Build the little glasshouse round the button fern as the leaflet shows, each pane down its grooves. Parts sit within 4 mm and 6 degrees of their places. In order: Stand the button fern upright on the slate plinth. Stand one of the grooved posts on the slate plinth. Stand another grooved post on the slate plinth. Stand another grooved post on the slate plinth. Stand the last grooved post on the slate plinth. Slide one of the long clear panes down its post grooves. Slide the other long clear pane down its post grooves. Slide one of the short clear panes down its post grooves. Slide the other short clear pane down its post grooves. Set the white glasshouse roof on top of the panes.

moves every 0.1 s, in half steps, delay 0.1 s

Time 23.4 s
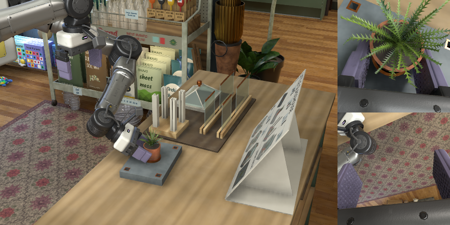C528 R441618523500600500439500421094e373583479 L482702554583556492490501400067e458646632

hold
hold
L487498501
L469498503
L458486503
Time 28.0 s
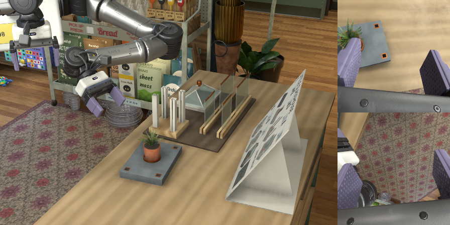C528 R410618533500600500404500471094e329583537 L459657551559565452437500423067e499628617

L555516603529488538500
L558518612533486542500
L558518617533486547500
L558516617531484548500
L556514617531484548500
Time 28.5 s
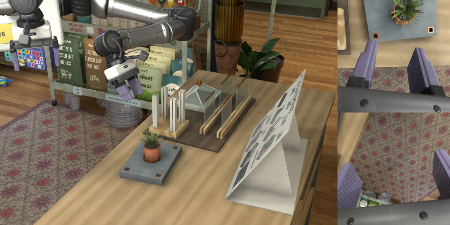C528 R410618533500600500404500471094e329583537 L473662578535591477446500416042e511620649

L555514614529486548500
L550518603525488544500
L544524588520488537500
L529532557513492525500
L515536531
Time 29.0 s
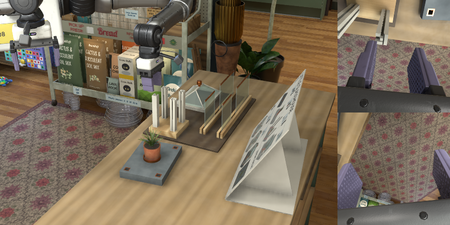C528 R410618533500600500404500471094e329583537 L485668603501600500455500411042e511607678

L505524511502500504500
hold
hold
hold
L500518500
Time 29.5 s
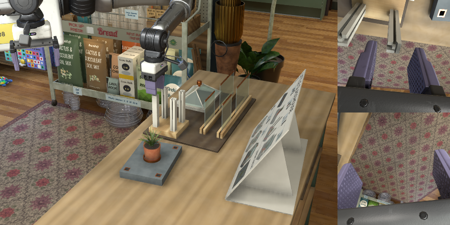C528 R410618533500600500404500471094e329583537 L486670603500600500455500411042e511607679

L500536500
L500548500
L500550500500498500460
L500544500500498500460
L500534500500500500460
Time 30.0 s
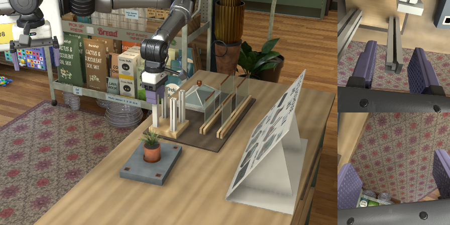C528 R410618533500600500404500471094e329583537 L486682603500600500456500410042e511610677

L500518500
hold
L500500500500500500465
hold
hold
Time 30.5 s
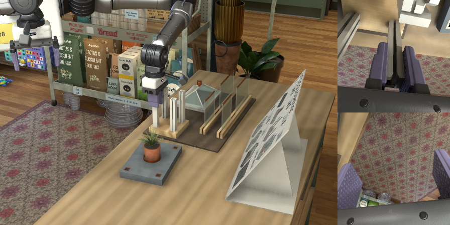C528 R410618533500600500404500471094e329583537 L486684603500600500456500410018e512611676

hold
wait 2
L500478500
L503456497
L511444480500492500500
L520448459500480500500
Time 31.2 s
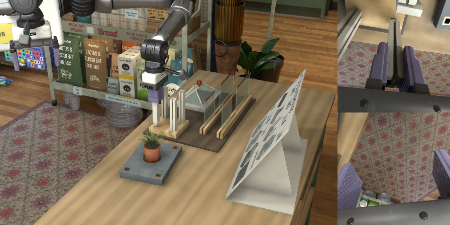C528 R410618533500600500404500471094e329583537 L487675601500600500460500409017e512609677

L532460426500458500500
L543476401500438500500e507530423
L547486386500426500500e502534403
L548490382499424498500e497532395
L543492382499424498500
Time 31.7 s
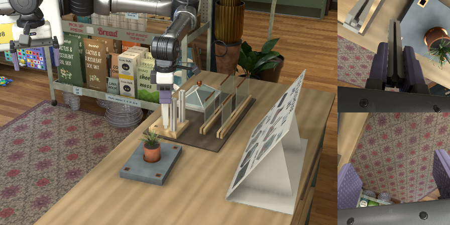C528 R410618533500600500404500471094e329583537 L497670577499600500511500401017e512616657

L536492380499424498500
L517492377499422498500
L497492375499422498500
L469494381499424498500
L448502394500426500500
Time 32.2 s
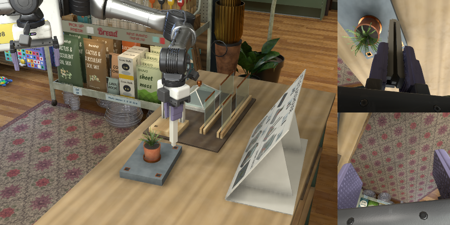C528 R410618533500600500404500471094e329583537 L499668545500600500573500432017e504623626

L445524412499434498500
L455546434499446498500e459520435
L473554462500466500500
L489550483500484500500
L497530497500494500500
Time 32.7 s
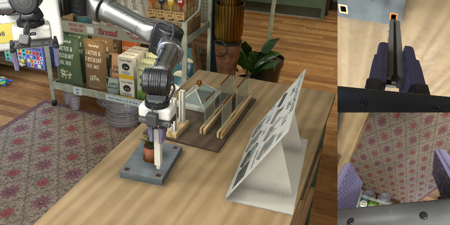C528 R410618533500600500404500471094e329583537 L489677530500600501594501466017e495628611

hold
L502500499
hold
L500502500
L500508500497500499500
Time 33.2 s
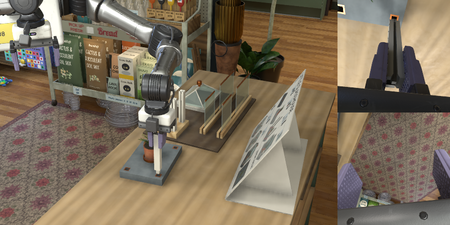C528 R410618533500600500404500471094e329583537 L489679530500600501594500467017e495629611

L500514500
L501520502
L500522500
L500522500
L500518500
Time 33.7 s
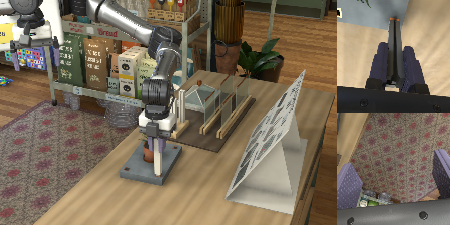C528 R410618533500600500404500471094e329583537 L489684530500600500594500467017e494631611

L500512500
hold
hold
L500502500500500500521
hold
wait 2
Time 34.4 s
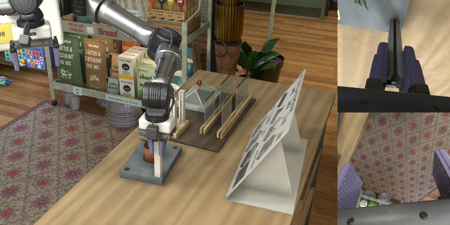C528 R410618533500600500404500471094e329583537 L489685530500600500594500467019e494632611

L500502500
hold
hold
hold
L500488500
L500466500
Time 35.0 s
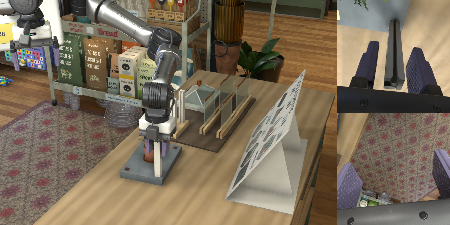C528 R410618533500600500404500471094e329583537 L489685530500600500594500467038e494632611

L501444502
L502428506
L506432530500502500504
L510450565500504500500
L518472599500506500500e552478593
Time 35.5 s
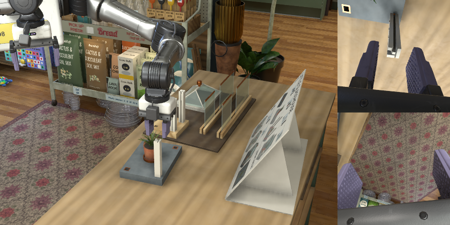C528 R410618533500600500404500471094e329583537 L491669536500600499594499466038e500626618

L522486619500506500500
L524490629501506502500
L523494631503508501500
L523494631503508501500
L524494633503508501500
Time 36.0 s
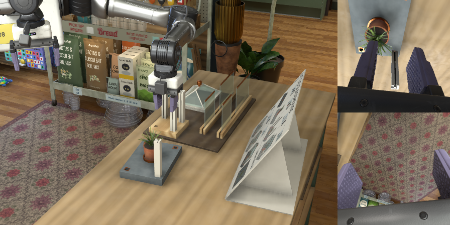C528 R410618533500600500404500471094e329583537 L497666573500600500591499459042e511619650

L523498625500508500500
L520506613500506500500
L514516585501504502500
L508530551
L503530523
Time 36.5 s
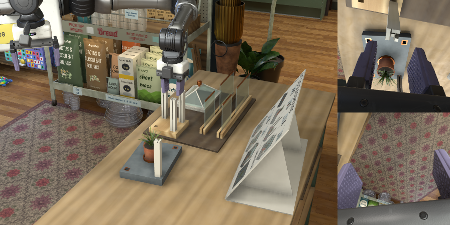C528 R410618533500600500404500471094e329583537 L501669595500600499590500456042e512609675

L501516508
hold
hold
hold
hold
L500518500
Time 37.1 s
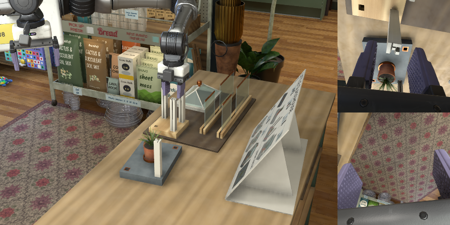C528 R410618533500600500404500471094e329583537 L502671596500600500590500456042e512609676

L500534500
L498548501
L500550500502500499460
L501544502502500499460
L500530500500500500460
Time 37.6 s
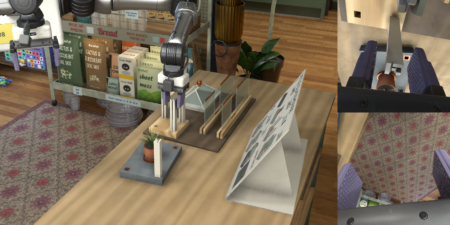C528 R410618533500600500404500471094e329583537 L501682596500600500590500456041e512612673

L500516500500500500460
hold
hold
hold
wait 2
L500480500
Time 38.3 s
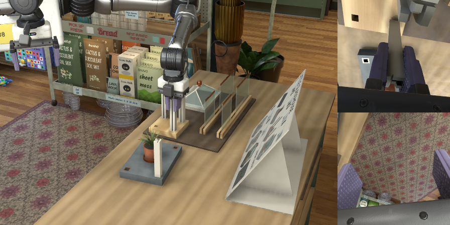C528 R410618533500600500404500471094e329583537 L501684596500600501590500456017e512613673

L500460500
L494448496
L484448487500498500500
L466464471500494500500
L446486455500492500500
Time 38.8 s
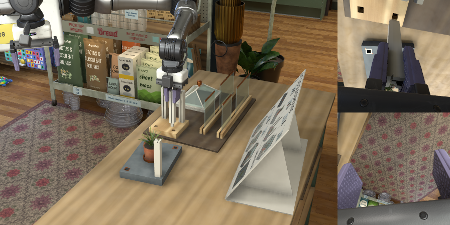C528 R410618533500600500404500471094e329583537 L499673594500600500590500457017e512612672

L427498442500490500500e502530428
L421502436500490500500e499536420
L430508443500490500500e496536428
L447518457500492500500
L468528477
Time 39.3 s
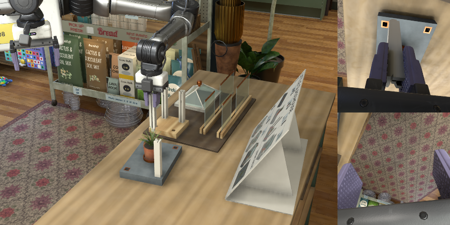C528 R410618533500600500404500471094e329583537 L481674579500600500594500465017e511621654

L486534488498498501500
L495524498
L500508500500498500500
hold
hold
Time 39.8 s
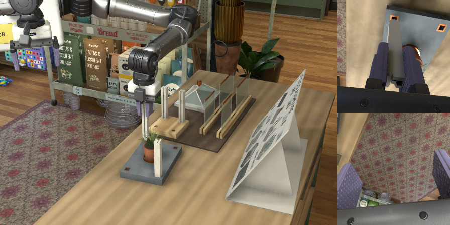C528 R410618533500600500404500471094e329583537 L478679577500600500594500467017e511623652

L500508500
L500516500
L500522500
L500522500
L500520500
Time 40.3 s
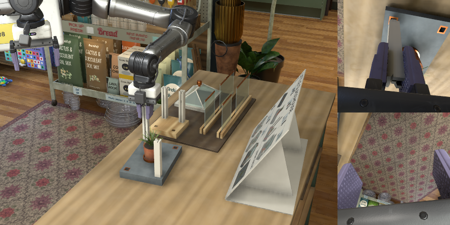C528 R410618533500600500404500471094e329583537 L478682577500600500594500467017e510625651

L500518500
L499512498
hold
hold
hold
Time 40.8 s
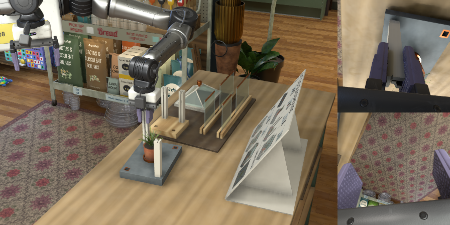C528 R410618533500600500404500471094e329583537 L478685577500600501594500467017e510626651

L500504500500500500521
hold
hold
hold
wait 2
L500488500
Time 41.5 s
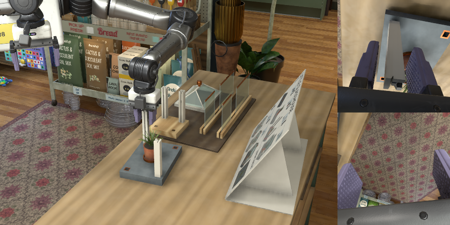C528 R410618533500600500404500471094e329583537 L478686577500600501594500467038e510626651

L500468500
L503446501
L502428504500502500500
L507430521500504500504
L518448547500504500500
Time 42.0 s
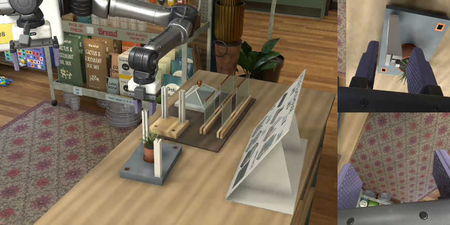C528 R410618533500600500404500471094e329583537 L478673578500600500594500466038e511621654

L528470577500506500500
L536482600500508500500
L540488614501508502500
L541490617501510502500
L538496605500510500500
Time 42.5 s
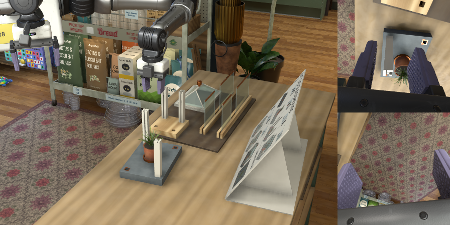C528 R410618533500600500404500471094e329583537 L488666604500600500591500459042e511605682

L531504589500506500500
L522514562500504500500e478462555
L513528536e489486526
L506530515500502500500e497502503
hold
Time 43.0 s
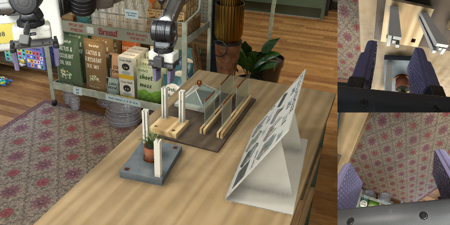C528 R410618533500600500404500471094e329583537 L493670619500600500590500456042e506596695

hold
L500498500
hold
L500510500
L500526500
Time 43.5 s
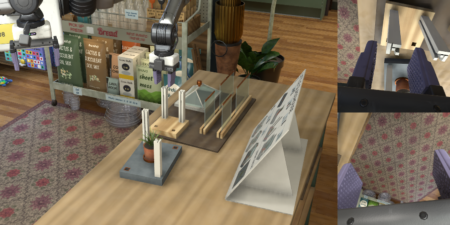C528 R410618533500600500404500471094e329583537 L494672619500600500589500455042e506596695

L500540500
L497548499
L497546499501500502460
L500536500501500502460
L503522501500500500460
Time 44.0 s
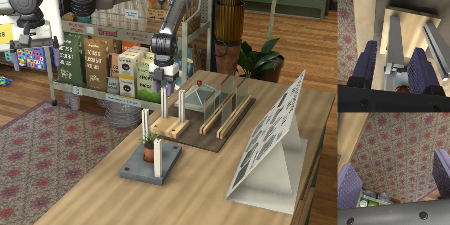C528 R410618533500600500404500471094e329583537 L493683619499600500589501455040e508599691

L500510500499500498460
hold
L500500500500500500500
hold
L500500500
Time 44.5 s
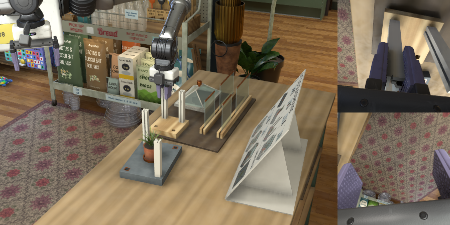C528 R410618533500600500404500471094e329583537 L493684619500600500589500455017e508600690

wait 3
L500478500
L497458497500498500500
L486448482500492500500
L471452462500482500500
L448468433500462500500
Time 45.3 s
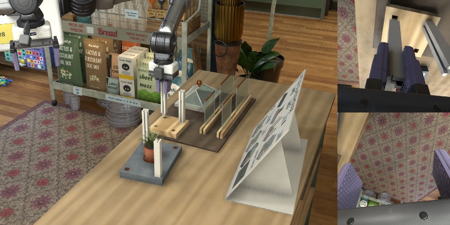C528 R410618533500600500404500471094e329583537 L491675617500600500591500459017e508599690

L430484408500440500500
L421496395501428502500
L419500391501424502500e511578367
L423502389500422500500e498572362
L426500388499422498500e486562360
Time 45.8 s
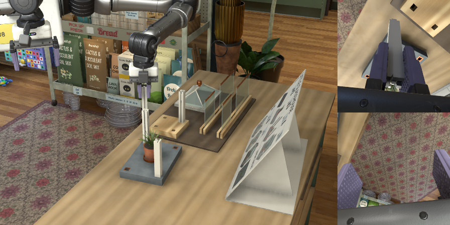C528 R410618533500600500404500471094e329583537 L470672588500600500597500523017e512619659

L437502383500424500500
L452500377500424500500
L478500370498422501500
L499502370497424499500
L518510379499432498500
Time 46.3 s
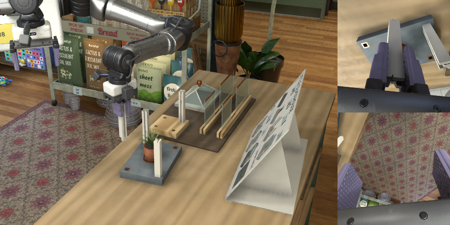C528 R410618533500600500404500471094e329583537 L460672559500600500564500577017e502631626

L526518393500442500500
L523528427498464501500
L514534461497484499500
L507524486
L505510496
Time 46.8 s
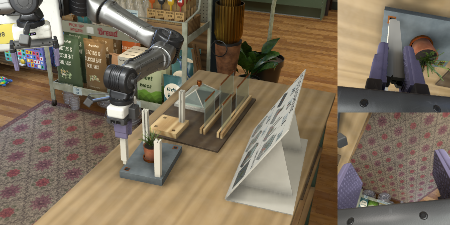C528 R410618533500600500404500471094e329583537 L464678539500600501533500594017e495634614

hold
L503500501500498500500
hold
L500500500500500500500
L500502500
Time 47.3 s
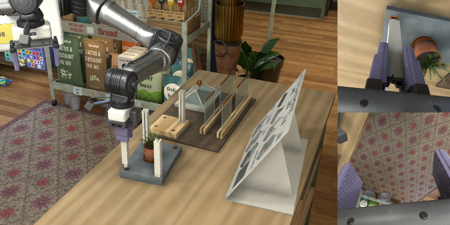C528 R410618533500600500404500471094e329583537 L464679538500600500533500594017e495635614

L502508499e501498502
L503516501e501498502
L503518501
L500520500
L500520500
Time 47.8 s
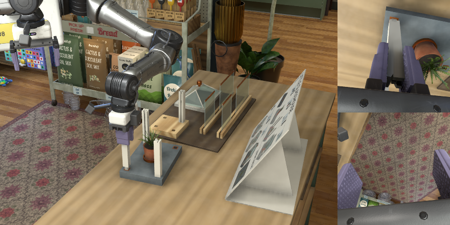C528 R410618533500600500404500471094e329583537 L465683538500600500533500594017e495635615

L500518500
L500512500
hold
hold
L500502500500500500521
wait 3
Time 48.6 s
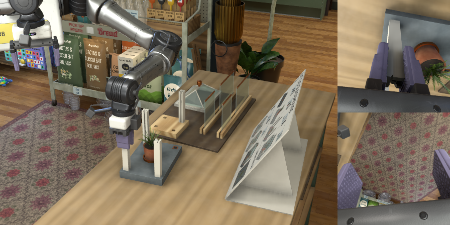C528 R410618533500600500404500471094e329583537 L465685538500600500533500594017e494636615

hold
hold
hold
hold
L500488500
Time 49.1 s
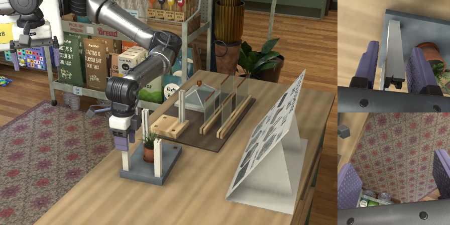C528 R410618533500600500404500471094e329583537 L465685538500600500533500594038e494636615

L500468500
L501448502
L502434504500502500500
L512436519500512500504
L528448547500526500500
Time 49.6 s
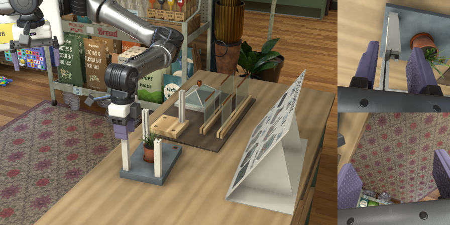C528 R410618533500600500404500471094e329583537 L466672540500600500536500593038e497631616

L545466574500542500500
L554484592500560500500
L560494601500570500500
L563496602500572500500
L563496602502572499500
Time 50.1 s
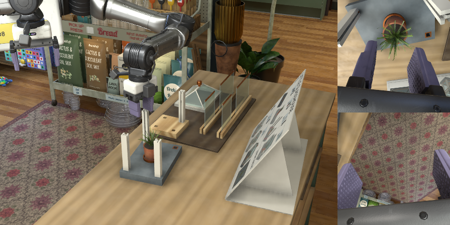C528 R410618533500600500404500471094e329583537 L482667566500600499583500556042e509624641

L561494602503572501500
L561494602501572502500
L561494602500572500500
L561496602500574500500
L563496602502574499500
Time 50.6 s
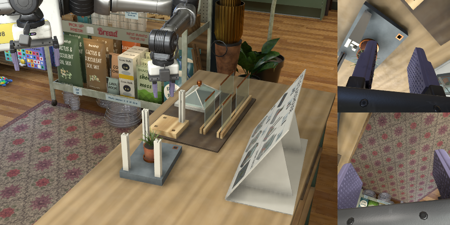C528 R410618533500600500404500471094e329583537 L496666591500600499600500499042e512611671

L558500597502568499500
L552508587500558500500
L540518568500540500500
L526528541500522500500
L512528519
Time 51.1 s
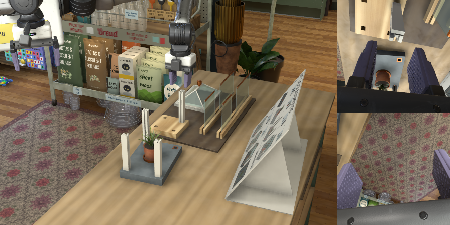C528 R410618533500600500404500471094e329583537 L508669611500600500590500456042e509599689

L504514505500502500500
hold
hold
L500500500
L500504500
L500518500
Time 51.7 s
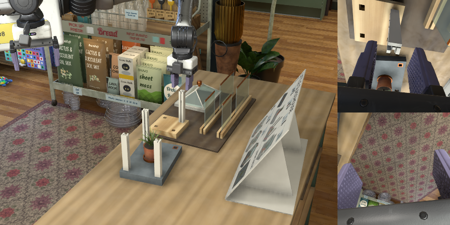C528 R410618533500600500404500471094e329583537 L509671611500600500589500455042e509599689

L500532500
L500544500
L500550500499500498460
L501544502501500497460
L498530501500500500460
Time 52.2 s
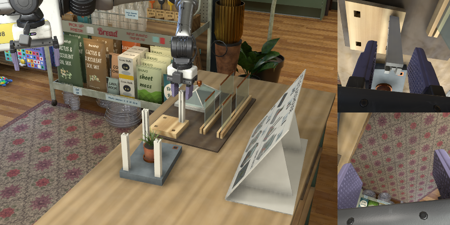C528 R410618533500600500404500471094e329583537 L509682611500600500589500455042e510602686

L500516500
L500506500500500500464
hold
hold
hold
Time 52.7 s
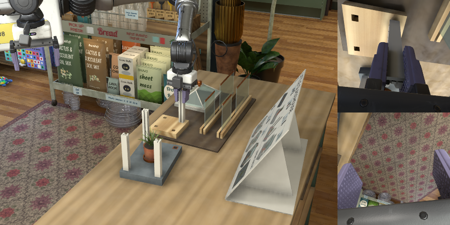C528 R410618533500600500404500471094e329583537 L509684611500600500589500455018e510603685

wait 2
L500478500
L501456497
L499446483500498500500
L495448463500496500500
L488468427500494500500
